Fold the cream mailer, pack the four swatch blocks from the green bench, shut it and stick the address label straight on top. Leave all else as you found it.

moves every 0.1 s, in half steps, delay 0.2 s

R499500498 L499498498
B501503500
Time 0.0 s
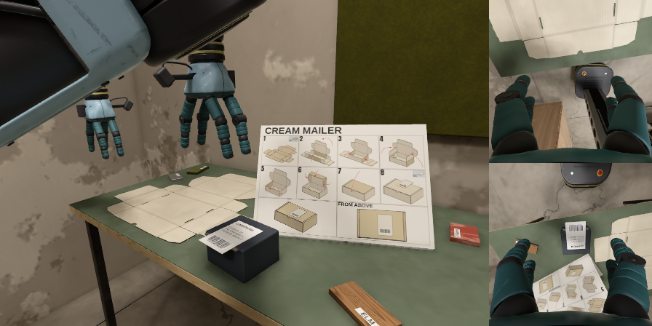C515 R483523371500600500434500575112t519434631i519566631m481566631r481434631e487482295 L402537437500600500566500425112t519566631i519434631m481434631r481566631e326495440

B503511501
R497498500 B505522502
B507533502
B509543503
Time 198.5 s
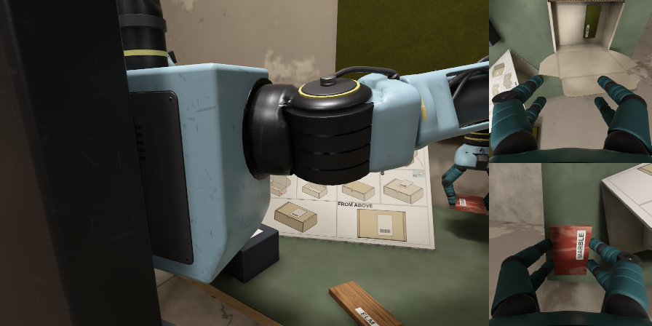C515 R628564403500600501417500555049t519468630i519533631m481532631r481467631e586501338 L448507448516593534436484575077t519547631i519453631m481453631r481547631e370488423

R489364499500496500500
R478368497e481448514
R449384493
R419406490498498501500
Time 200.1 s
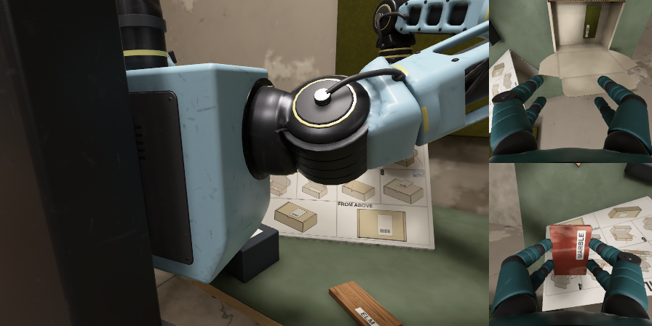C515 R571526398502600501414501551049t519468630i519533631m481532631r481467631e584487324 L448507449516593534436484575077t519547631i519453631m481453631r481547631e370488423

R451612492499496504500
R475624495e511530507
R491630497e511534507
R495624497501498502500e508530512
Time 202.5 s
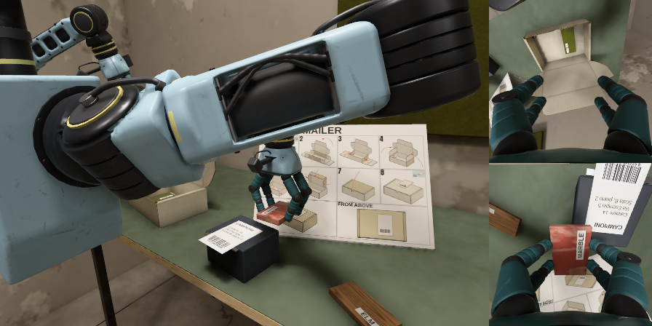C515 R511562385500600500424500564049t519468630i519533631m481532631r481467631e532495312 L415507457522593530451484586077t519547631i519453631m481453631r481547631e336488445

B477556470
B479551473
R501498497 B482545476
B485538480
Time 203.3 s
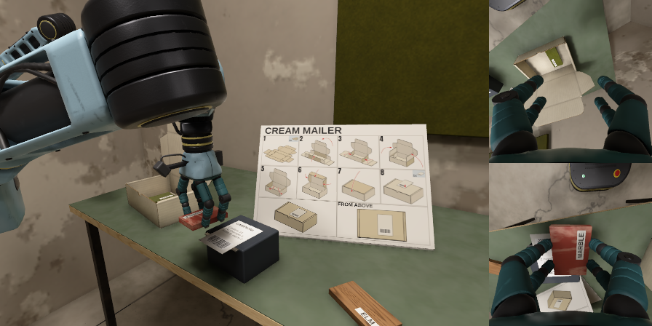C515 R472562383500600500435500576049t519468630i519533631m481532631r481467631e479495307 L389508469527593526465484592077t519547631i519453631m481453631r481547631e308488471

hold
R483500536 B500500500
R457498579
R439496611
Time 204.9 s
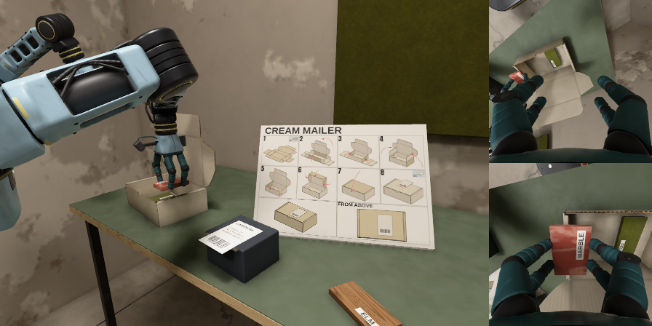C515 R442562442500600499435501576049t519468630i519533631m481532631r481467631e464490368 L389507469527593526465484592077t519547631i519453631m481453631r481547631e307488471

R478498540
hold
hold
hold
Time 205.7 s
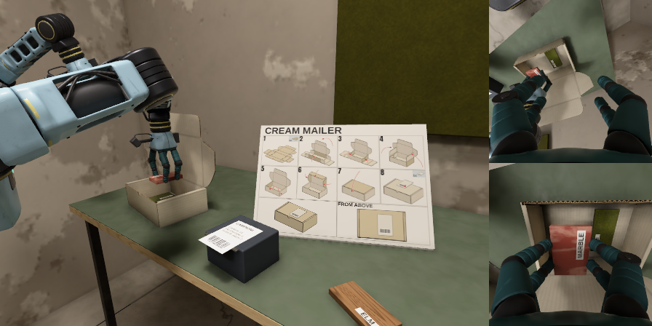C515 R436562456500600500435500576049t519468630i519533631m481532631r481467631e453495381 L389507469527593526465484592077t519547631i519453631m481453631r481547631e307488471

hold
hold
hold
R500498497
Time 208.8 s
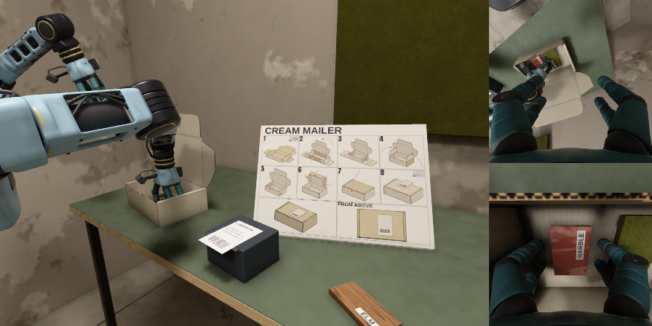C515 R436589455500600500434500575078t519453631i519547631m481547631r481453631e452508384 L389507469527593526465484592077t519547631i519453631m481453631r481547631e307488471

R511366484500498500500
R535390460500490500500
R562422437498482501500
R583458415498474501500
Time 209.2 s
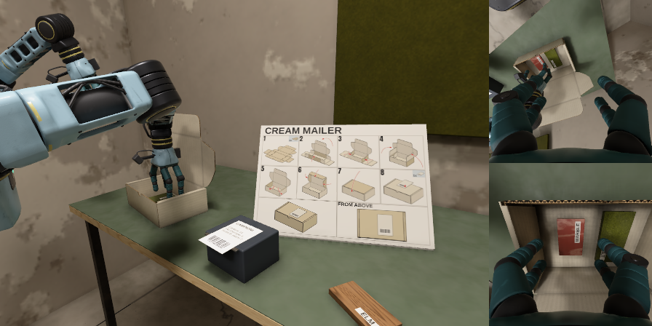C515 R436571455500600501434500575078t519453631i519547631m481547631r481453631e454499381 L389507469527593526465484592077t519547631i519453631m481453631r481547631e307488471

R595482404498470501500
R600494397497468500500
R602498396497470500500
R602502396497470500500e551496400
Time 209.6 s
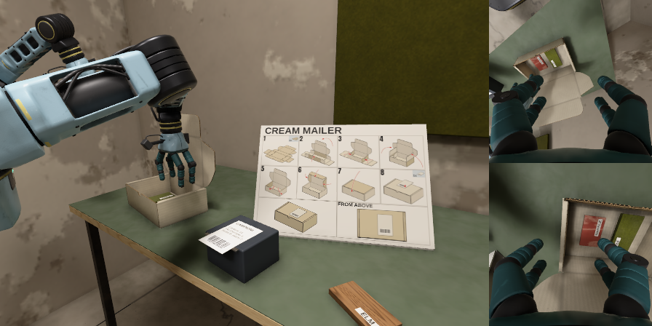C515 R450561440500600501423499564078t519453631i519547631m481547631r481453631e469492364 L389507469527593526465484592077t519547631i519453631m481453631r481547631e307488471

R600502397497470500500
R600502397497468500500
R599502396497468500500
R600502394499468498500
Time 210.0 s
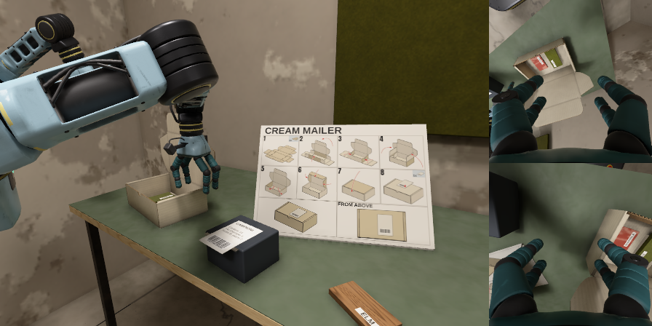C515 R468561423500600501413499549078t519453631i519547631m481547631r481453631e477492346 L389507469527593526465484592077t519547631i519453631m481453631r481547631e306488471

R602502396499470498500
R600502397499470498500
R600502397497470500500
R600502397497468500500
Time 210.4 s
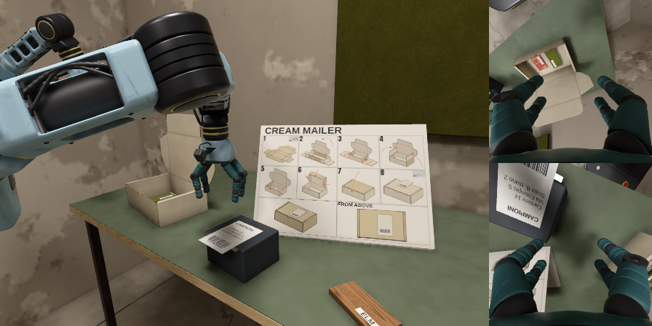C515 R485561406500600501405499532078t519453631i519547631m481547631r481453631e480495328 L389507469527593526465484592077t519547631i519453631m481453631r481547631e306488471

R600502397497468500500e496518430
R602504396499468498500e493516435
R599502396499470498500
R599502396499470498500
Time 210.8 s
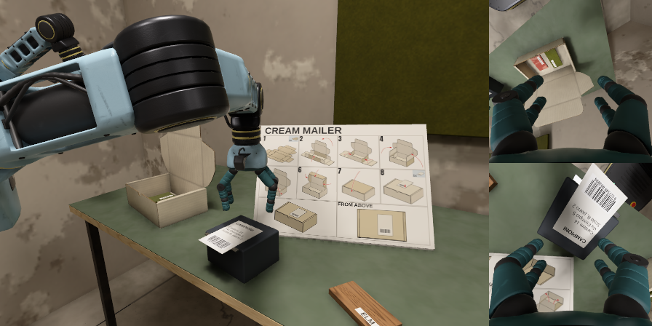C515 R500561391499600501401499516078t519453631i519547631m481547631r481453631e480498317 L389507469527593526465484592077t519547631i519453631m481453631r481547631e306488471

R599502396499470498500
R600502397499468498500
R600502397499468498500
R600504397499470498500
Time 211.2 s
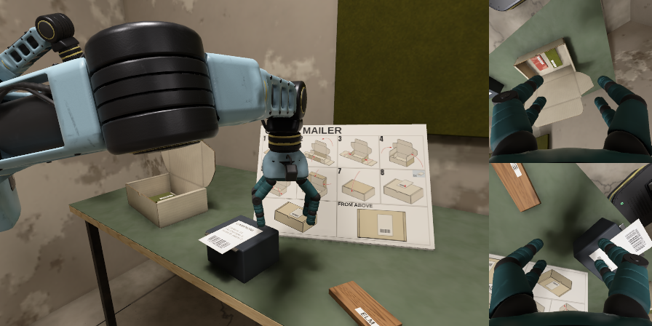C515 R517562374499600501400499498078t519453631i519547631m481547631r481453631e479501307 L389507469527593526465484592077t519547631i519453631m481453631r481547631e307488471

R597510400498470497500
R581536412498470497500e503508508
R563560431498470497500
R538554458498478497500
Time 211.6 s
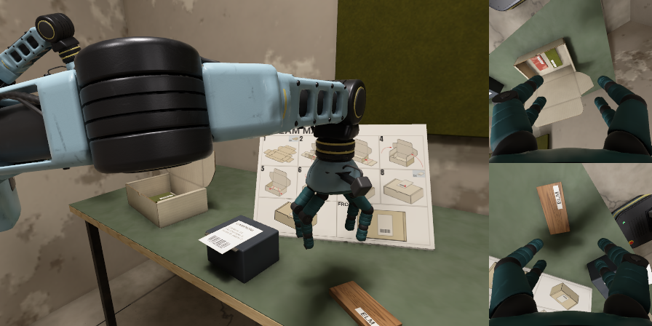C515 R534563357499600501402499479078t519453631i519547631m481547631r481453631e478504305 L389507469527593526465484592077t519547631i519453631m481453631r481547631e307488471

R517532479
R504510492
hold
hold
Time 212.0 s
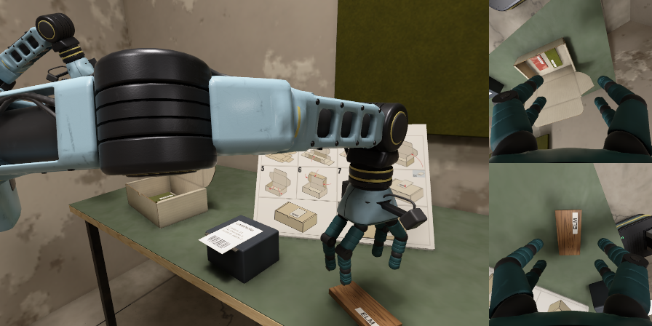C515 R543571348499600500406500466078t519453631i519547631m481547631r481453631e479506306 L389507469527593526465484592077t519547631i519453631m481453631r481547631e307488471

hold
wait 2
R496498501
hold
R497498502
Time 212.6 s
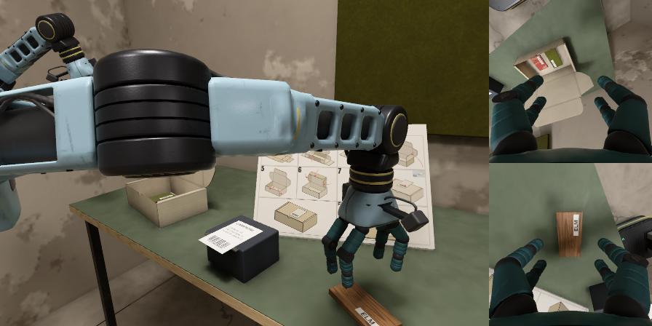C515 R543571348500600500406500466078t519453631i519547631m481547631r481453631e479506306 L389507469527593526465484592077t519547631i519453631m481453631r481547631e307488471

hold
hold
R497498500
hold
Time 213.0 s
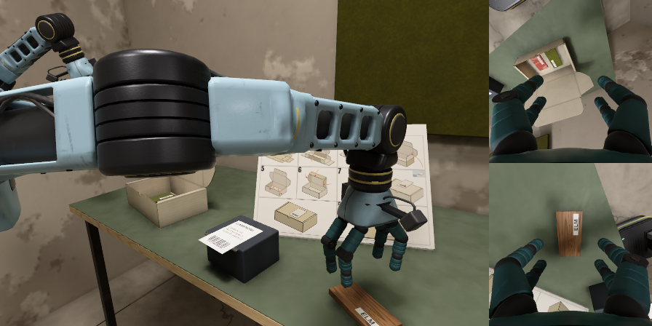C515 R543571348500600500406500466078t519453631i519547631m481547631r481453631e479506306 L389507469527593526465484592077t519547631i519453631m481453631r481547631e307488471

R499516498
R500550497
R500574497
R502578499
R500570497
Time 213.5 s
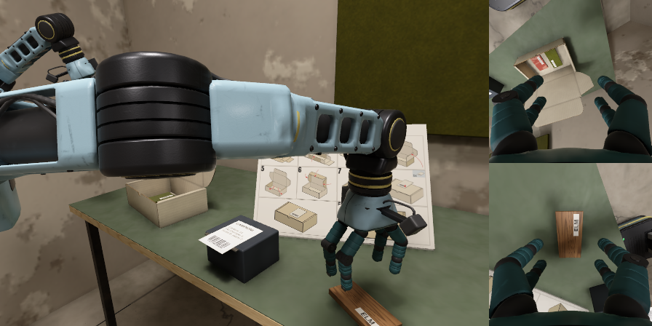C515 R543576348500600500406500466078t519453631i519547631m481547631r481453631e480508308 L389507469527593526465484592077t519547631i519453631m481453631r481547631e307488471

R499558498
R497544500
hold
hold
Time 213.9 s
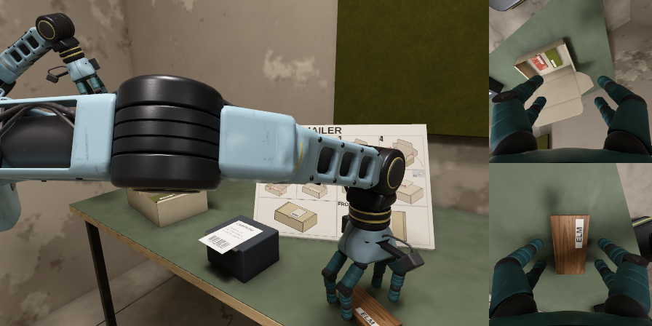C515 R543587348500600500406500466078t519453631i519547631m481547631r481453631e480511310 L389507469527593526465484592077t519547631i519453631m481453631r481547631e307488471

hold
hold
Rt500505500i500495500m500495500r500505500
hold
Rt500505500
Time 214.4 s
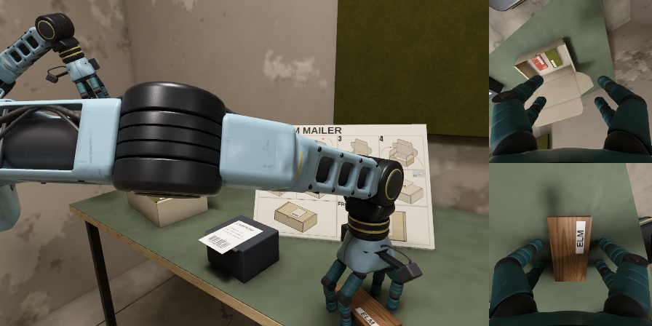C515 R543590348500600500406500466078t519453631i519547631m481547631r481453631e481512310 L389507469527593526465484592077t519547631i519453631m481453631r481547631e307488471

Rt500505500i500495500m500495500r500505500
Rt500505500i500495500m500495500r500505500
Rt500505500i500495500m500495500r500505500
Rt500505500i500495500m500495500r500505500
Rt500505500i500495500m500495500r500505500
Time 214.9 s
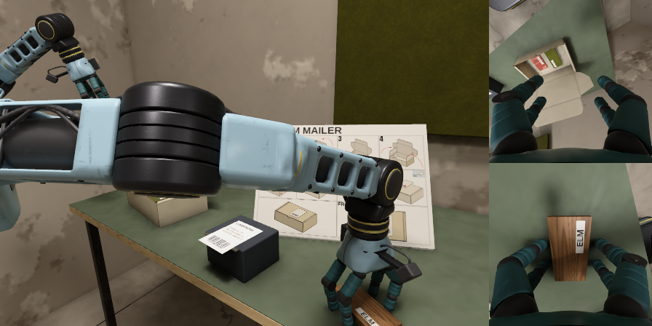C515 R543590348500600500406500466064t519461631i519541631m481541631r481460631e481512310 L389507469527593526465484592077t519547631i519453631m481453631r481547631e307488471

Rt500505500i500495500m500495500r500505500
Rt500505500i500495500m500495500r500505500
Rt500505500i500495500m500495500r500505500
Rt500505500i500495500m500495500r500505500
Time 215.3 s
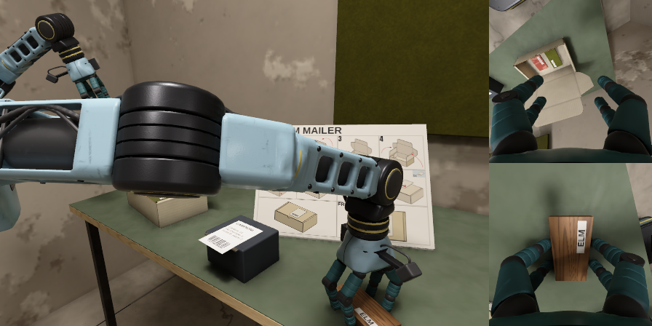C515 R543590348500600500406500466056t519466631i519538631m481537631r481464631e481512310 L389507469527593526465484592077t519547631i519453631m481453631r481547631e307488471

Rt500499500i500499500m500499500r500505500
Rt500503499i500495499m500495499r500505499
Rt500510498i500485498m500485498r500514497
Rt500517496i500475495m500475495r500523494
Rt500517496i500473494m500473494r500525493
hold
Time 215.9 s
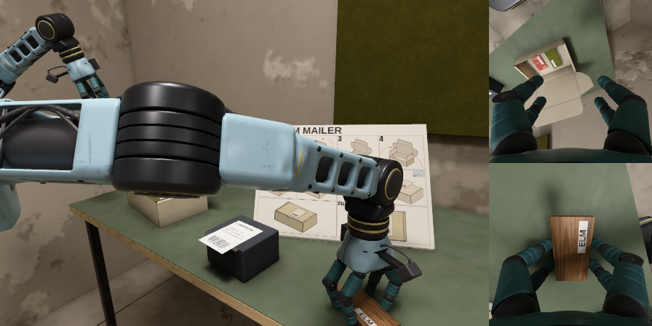C515 R543590348500600500406500466050t519470630i519535631m481535631r481469631e481512310 L389507469527593526465484592077t519547631i519453631m481453631r481547631e307488471

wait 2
R499456498500504500500
R497412500500508500500
R492376506500514500500
R478370517500520500500
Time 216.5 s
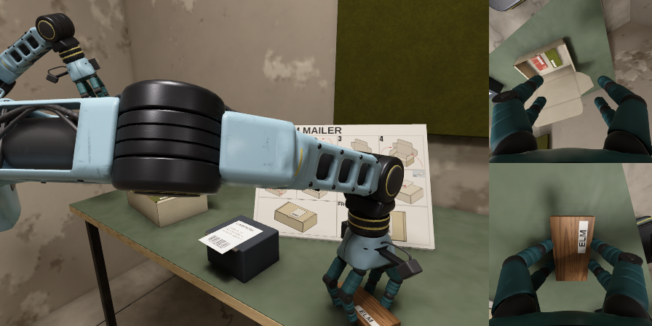C515 R543587348500600500406500467049t519470630i519535631m481534631r481469631e480511310 L389507469527593526465484592077t519547631i519453631m481453631r481547631e307488471

R457390539500526500500
R435418560500528500500e491466489
R417450579501528502500e496472498
R406474588500528503500e499482506
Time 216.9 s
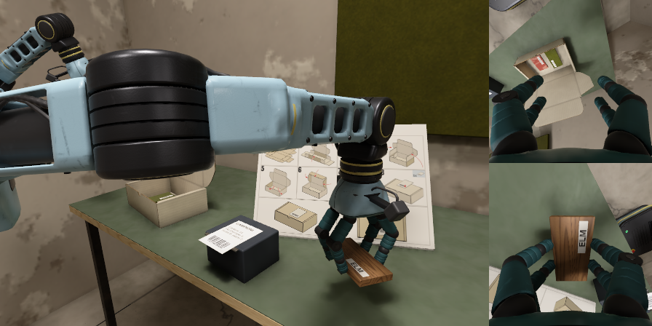C515 R539567352501600500402501479049t519470630i519535631m481534631r481469631e479505305 L389507468527593526465484592077t519547631i519453631m481453631r481547631e307488471

R401488592500528503500e504490515
R400496593500528503500e507490525
R400498596501528502500e507486532
R400498596501528502500e509480544
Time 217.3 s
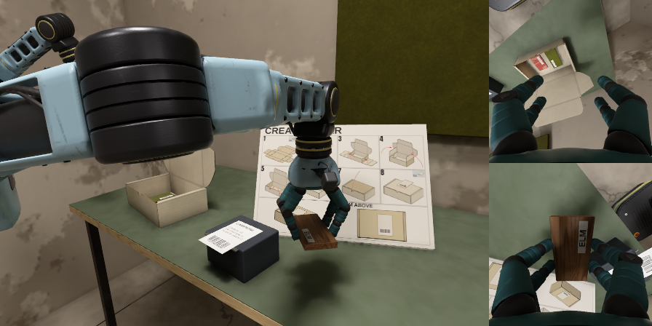C515 R522562369501600500400501497049t519470630i519535631m481534631r481469631e478501306 L389507469527593526465484592077t519547631i519453631m481453631r481547631e307488471

R400498596501528502500
R398498594501530502500
R398498594501528502500
R398498594501528502500
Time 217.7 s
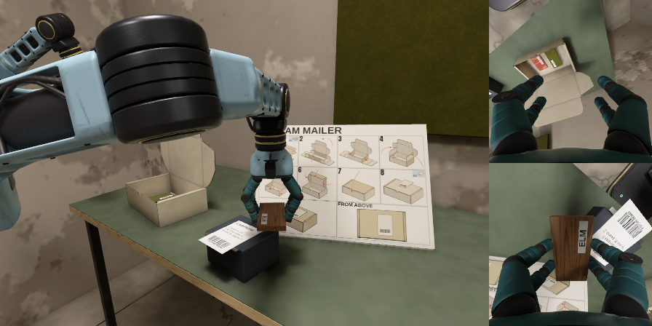C515 R505562386501600500401501514049t519470630i519535631m481534631r481469631e480498314 L389507469527593526465484592077t519547631i519453631m481453631r481547631e307488471

R401498594501528502500
R401498594501528502500
R401498594501528502500e492482595
R400498596501528502500e485478598
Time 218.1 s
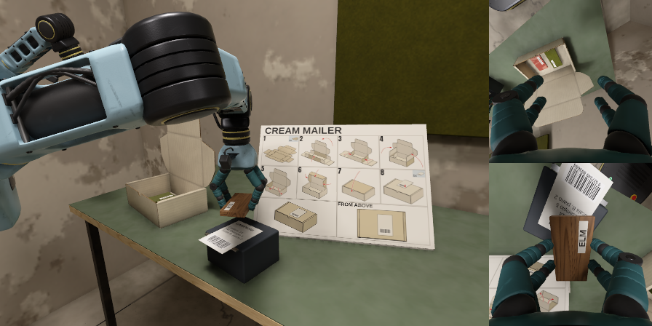C515 R489562402501600499405501531049t519470630i519535631m481534631r481469631e481495327 L389507469527593526465484592077t519547631i519453631m481453631r481547631e307488471

R400498596501528502500
R398498594503528500500
R400498593503528500500
R400498593503528500500
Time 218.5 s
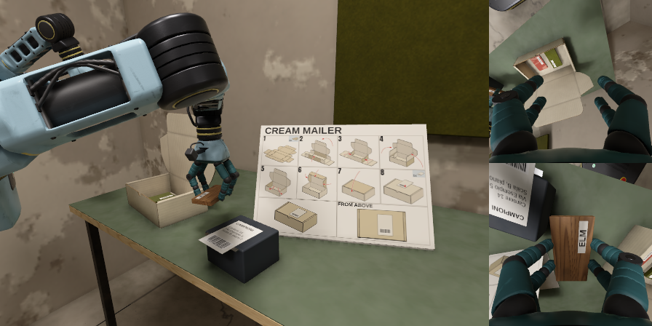C515 R474562417501600499410501544049t519470630i519535631m481534631r481469631e479492340 L389507469527593526465484592077t519547631i519453631m481453631r481547631e307488471

R401498594501528502500
R400498596501528502500
R400498596503528500500
R400498593503528500500
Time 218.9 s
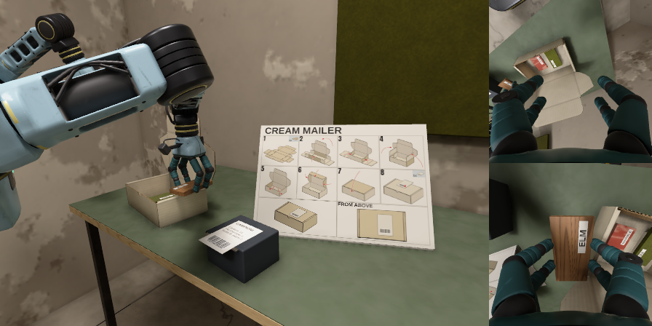C515 R456562435500600499420501560049t519470630i519535631m481534631r481469631e470492362 L389507469527593526465484592077t519547631i519453631m481453631r481547631e307488471

R400498593504528502500
R405498586504528502500
R431500561503520500500
hold
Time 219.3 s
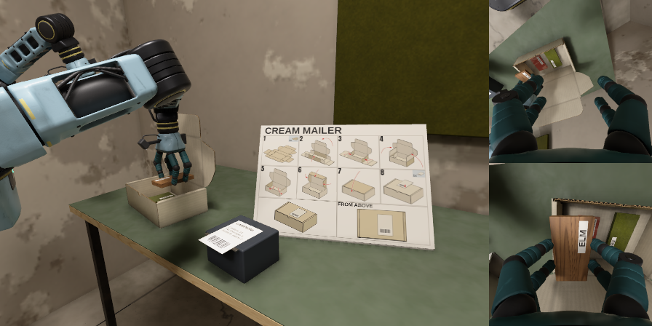C515 R439562452500600499431501573049t519470630i519535631m481534631r481469631e457494378 L389507469527593526465484592077t519547631i519453631m481453631r481547631e307488471

hold
hold
hold
R499498498
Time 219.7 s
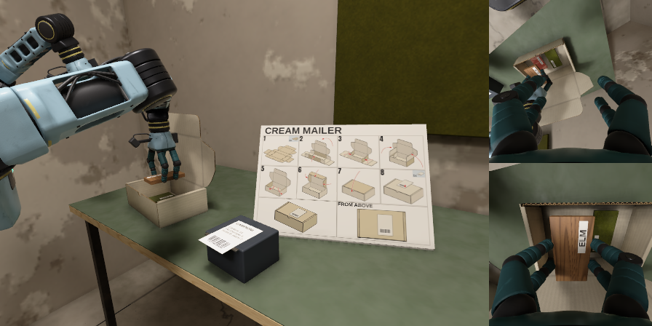C515 R435562456500600500435500576049t519470630i519535631m481534631r481469631e452495382 L389507469527593526465484592077t519547631i519453631m481453631r481547631e307488471

R499520498
R499560498
R500594497
R502610499
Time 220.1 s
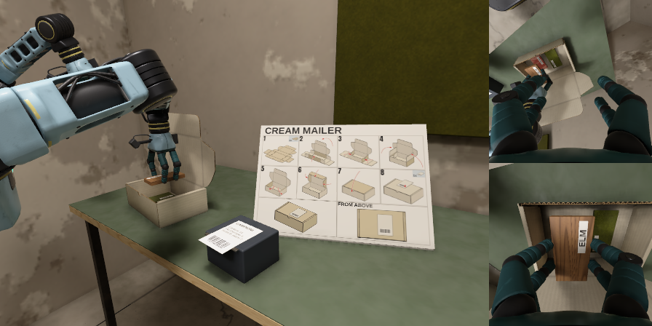C515 R435566456500600500435500576049t519470630i519535631m481534631r481469631e452497382 L389507469527593526465484592077t519547631i519453631m481453631r481547631e307488471

R500600497
R500576497
R499546496
R500522497
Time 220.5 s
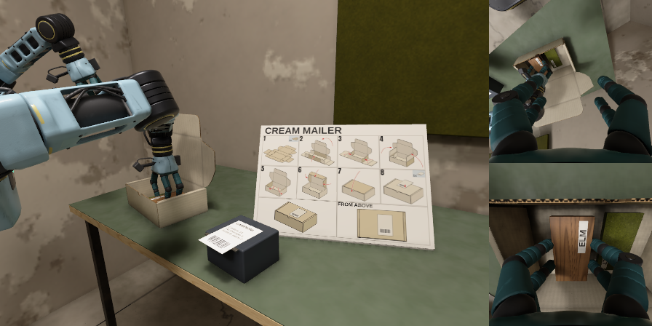C515 R435582456500600500435500576049t519470630i519535631m481534631r481469631e452504384 L389507469527593526465484592077t519547631i519453631m481453631r481547631e307488471

hold
hold
R500498497
hold
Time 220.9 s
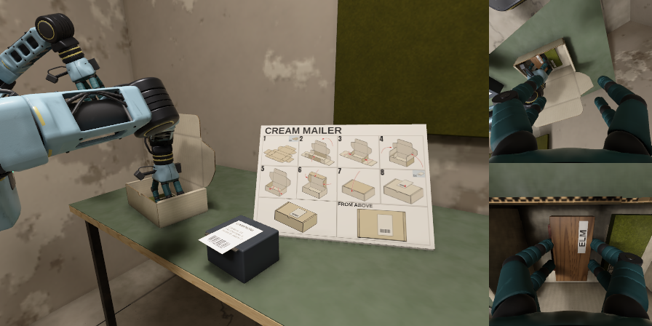C515 R435586456500600500435500576049t519470630i519535631m481534631r481469631e452507385 L389507469527593526465484592077t519547631i519453631m481453631r481547631e307488471

Rt500512498i500480496m500480496r500518496
Rt500504499i500493499m500493499r500506499
Rt500499500i500501500m500501500r500499500
Rt500497500i500503500m500503500r500497500
Rt500495500i500505500m500505500r500495500
Rt500484500i500514500m500514500r500484500
Rt500486500i500511500m500511500r500486500
Rt500491500i500506500m500506500r500491500
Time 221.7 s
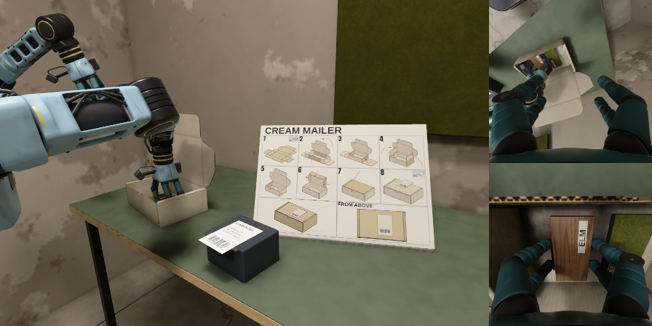C515 R435586456500600500435500576056t519466631i519538631m481537631r481466631e452507385 L389507469527593526465484592077t519547631i519453631m481453631r481547631e307488471

Rt500498500
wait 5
R501498494
hold
hold
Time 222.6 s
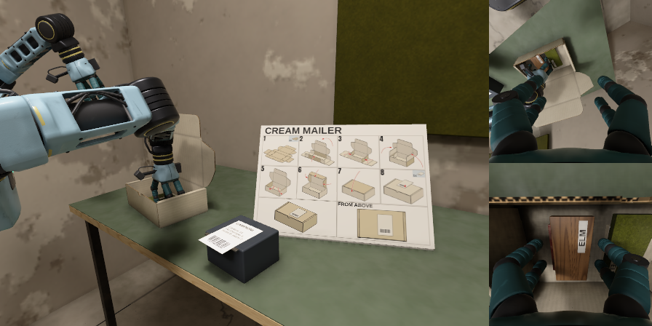C515 R435586456500600500435500576079t519453631i519547631m481547631r481453631e452507385 L389507469527593526465484592077t519547631i519453631m481453631r481547631e307488471

R500500497
hold
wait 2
R500452497t500513500i500488500m500488500r500512500 L511508491498514504500t500488500i500512500m500512500r500488500
R501406494 L523518487496530508500
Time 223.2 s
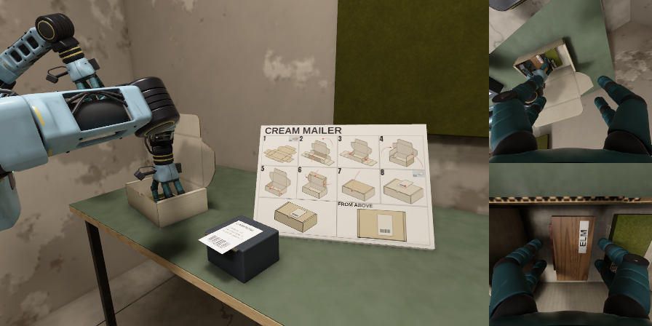C515 R435586456500600500435500576079t519453631i519547631m481547631r481453631e452507384 L389507469527593526465484592077t519547631i519453631m481453631r481547631e307488471

R505374491500498500500t500512500i500488500m500488500r500512500 L532526485496542511500t500488500i500512500m500512500r500488500
R511370484500494500500t500512500i500488500m500488500r500512500 L533528484497544512500t500488500i500512500m500512500r500488500
R522390476500482500500t500505500i500488500m500489500r500511500 L533528484497544512500t500493500i500508500m500508500r500492500
R530414467501470502500t500505500i500495500m500495500r500505500 L535528483497544512500t500495499i500508499m500508499r500492499
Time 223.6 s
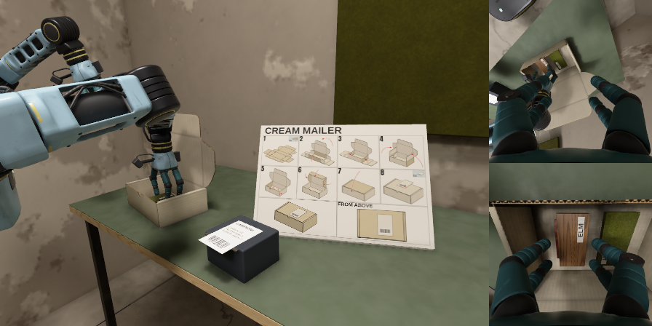C515 R435571455500600501434500575053t519466631i519536631m481535631r481465631e454498381 L393511467526594519482485597053t519534631i519465631m481465631r481535631e310488473

R537438459503460500500t500504500i500495500m500495500r500505500 L535528483496546511500t500496500i500504500m500504500r500496500
R540452457503456500500t500505499i500494498m500494498r500506498 L536530485494546512500t500495499i500506499m500506499r500494499e535496509
R541460455502454499500t500502500i500497500m500497500r500502500 L533530484494546512500t500490497i500515496m500515496r500485496e538494506
R541464455502452499500t500505499i500491498m500491498r500509498 L533528484496544511500t500498499i500504499m500504499r500496499
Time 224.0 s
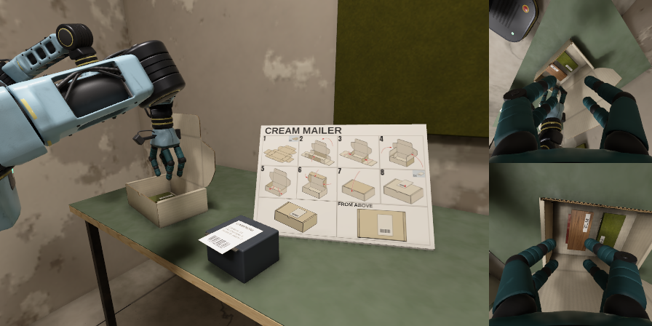C515 R440558451500600502424499565039t519473631i519528631m481528631r481473631e458492376 L398515465523597512506486599038t519527631i519473631m481473631r481527631e315487474

R543466454502452499500t500499501i500501501m500501501r500499501e532484453 L533528484496544511500t500503501i500497501m500498501r500502501
R543464454502452499500 L536528485496544511500
R543464454500454500500m500504501r500496501 L536528485497544512500
R541466455500454500500 L535528483497544512500m500498501
